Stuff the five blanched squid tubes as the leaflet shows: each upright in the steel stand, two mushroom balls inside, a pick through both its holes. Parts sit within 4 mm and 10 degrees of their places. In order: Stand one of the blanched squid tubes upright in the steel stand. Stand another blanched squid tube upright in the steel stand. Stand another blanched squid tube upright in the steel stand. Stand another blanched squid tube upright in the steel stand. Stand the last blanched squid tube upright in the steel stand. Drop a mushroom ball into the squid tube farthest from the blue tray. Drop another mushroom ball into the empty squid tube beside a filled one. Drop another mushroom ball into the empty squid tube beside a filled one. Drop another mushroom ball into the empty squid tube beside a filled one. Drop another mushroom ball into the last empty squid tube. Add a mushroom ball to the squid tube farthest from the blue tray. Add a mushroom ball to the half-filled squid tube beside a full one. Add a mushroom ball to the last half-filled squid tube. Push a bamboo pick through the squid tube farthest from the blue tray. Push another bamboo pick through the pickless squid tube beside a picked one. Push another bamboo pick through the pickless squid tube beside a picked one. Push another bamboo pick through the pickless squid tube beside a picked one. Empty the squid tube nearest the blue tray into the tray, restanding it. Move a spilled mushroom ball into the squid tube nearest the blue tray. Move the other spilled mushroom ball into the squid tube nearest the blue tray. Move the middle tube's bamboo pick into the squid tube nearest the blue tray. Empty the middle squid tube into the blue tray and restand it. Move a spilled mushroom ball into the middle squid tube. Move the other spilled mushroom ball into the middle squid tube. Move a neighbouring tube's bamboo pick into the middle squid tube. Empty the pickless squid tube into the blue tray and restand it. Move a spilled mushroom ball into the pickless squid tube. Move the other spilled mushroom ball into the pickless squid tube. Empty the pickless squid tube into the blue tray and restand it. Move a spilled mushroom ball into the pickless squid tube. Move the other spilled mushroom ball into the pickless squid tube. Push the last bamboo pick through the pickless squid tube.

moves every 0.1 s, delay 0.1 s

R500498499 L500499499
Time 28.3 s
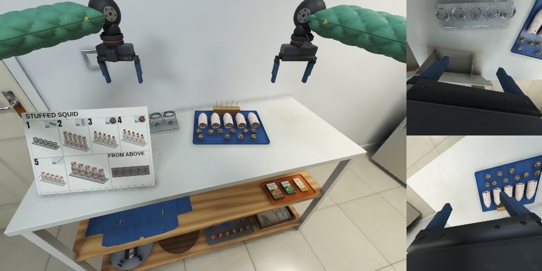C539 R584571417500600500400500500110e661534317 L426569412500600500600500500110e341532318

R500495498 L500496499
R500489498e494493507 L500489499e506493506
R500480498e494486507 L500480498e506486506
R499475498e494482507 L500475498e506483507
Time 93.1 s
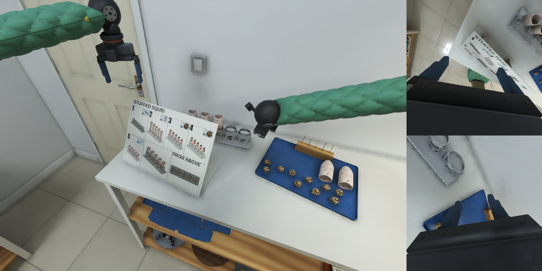C539 R570621406527575560548436559060e658530320 L426569412500600500600500500110e342532319

R523502485493487487500e515510487
R523502485493486487500e514514487
R524504484493486488500e516511484
R523503485494486488500e515514484
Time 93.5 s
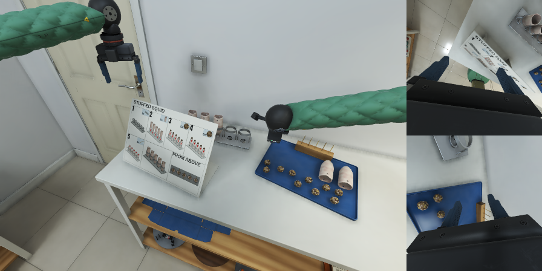C539 R578623401529576558526435572060e665532312 L426569412500600500600500500110e342532319

R523502485494486487500e515512484
R523502485494486487500e511506486
R523502485493487487500e512510485
R523503485493486487500e513513483
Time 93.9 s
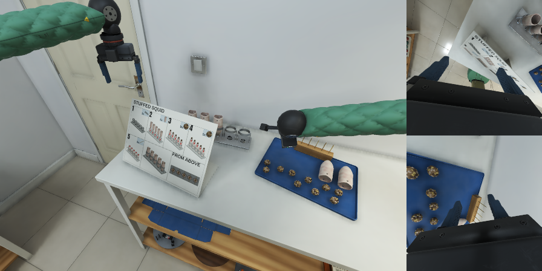C539 R589625394532576557495441581060e672536304 L426569412500600500600500500110e341532319

R522503485494486488500e513512482
R522502485494486488500e513515481
R523503485493487487500
R523503485493486487500
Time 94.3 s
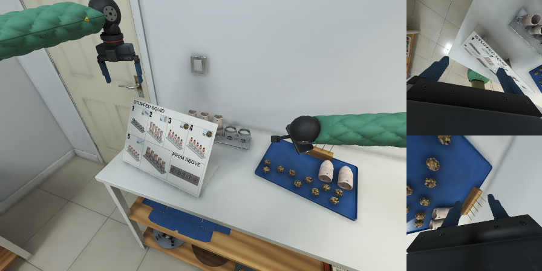C539 R597626389533575557471451582060e679541293 L426569412500600500600500500110e341532319

R522502486494486487500e511510481
R523502485494486487500e511514479
R523502485493487488500e509509481
R522502485493486488500e509511479
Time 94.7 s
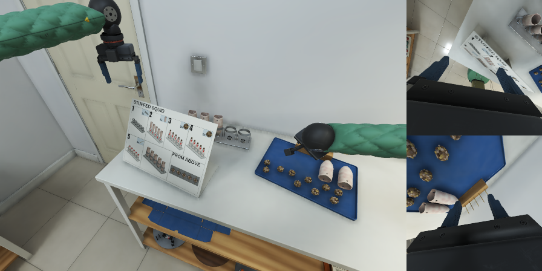C539 R608628383536574556444469577060e685546283 L426569413500600500600500500110e341532319

R522502485494486487500e509513478
R523503485494486487503
R526502483494486487500
R529505481494487488500
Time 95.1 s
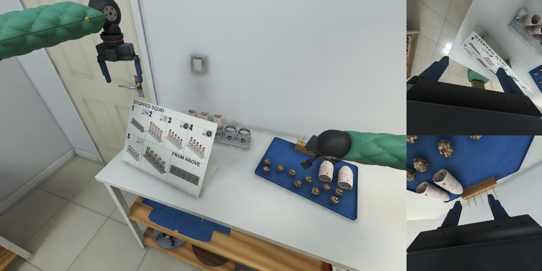C539 R618629377538573557425488565060e690550270 L426569413500600500600500500110e341532319

R531513479495491491500e509516466 Le505502506
R528519482497495495500
R517520488499498498500
R505514496
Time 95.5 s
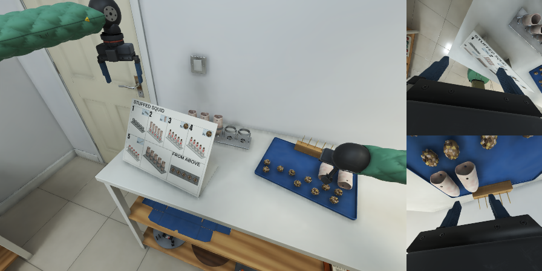C539 R630636370539572557417500556063e694556255 L426569413500600500600500500110e341532320

R499507499
hold
hold
hold
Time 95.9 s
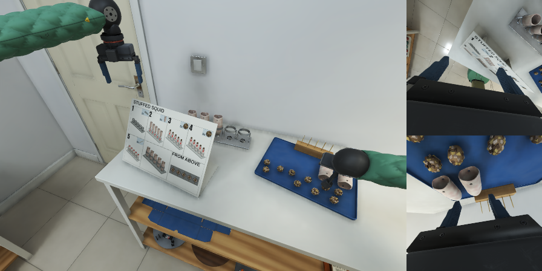C539 R631639369539572557417500556063e694557254 L426569413500600500600500500110e341532319

hold
hold
R498499500
R497499500
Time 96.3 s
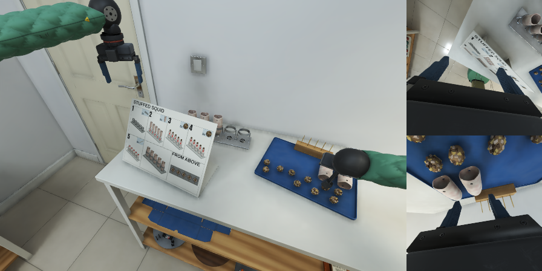C539 R631639369539572557417500556063e694557254 L426569413500600500600500500110e341532320

hold
hold
hold
R499506499
R499516499
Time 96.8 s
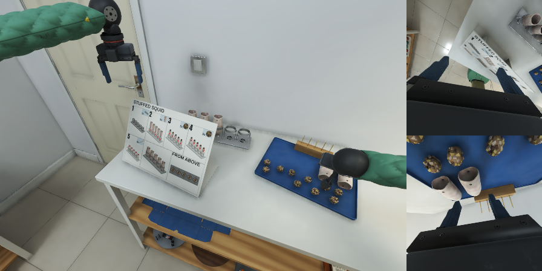C539 R630639369539572557417500556063e694557254 L426569413500600500600500500110e341532319

R499525499
R500528499
R500524499
R499516499
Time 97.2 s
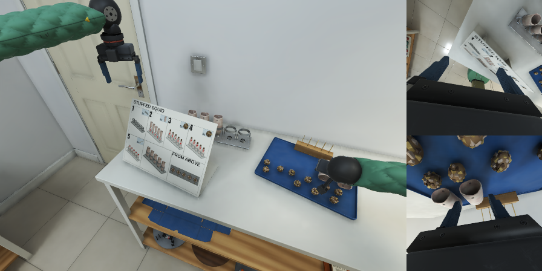C539 R630648370539572557417500556063e693558258 L426569413500600500600500500110e341532320

R499508499
R499502498
hold
R499498499500500500479
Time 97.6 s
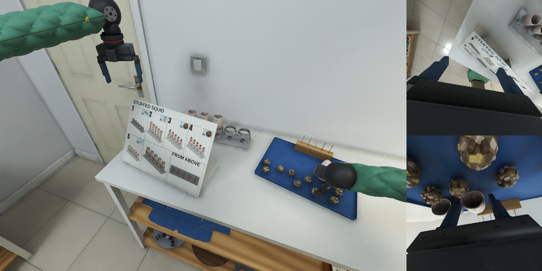C539 R630654369539572557417500556063e692559260 L426569413500600500600500500110e341532319

hold
hold
hold
hold
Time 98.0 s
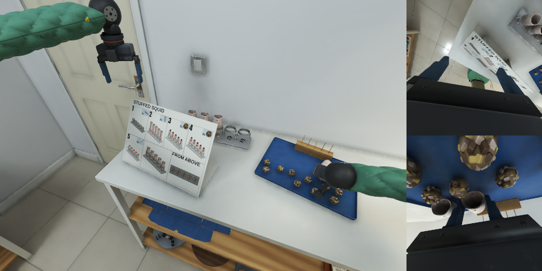C539 R630654369539572557417500556045e692559260 L426569413500600500600500500110e341532320

hold
R499485499500500500490
R499471499
R497456500
R493450503501501500490
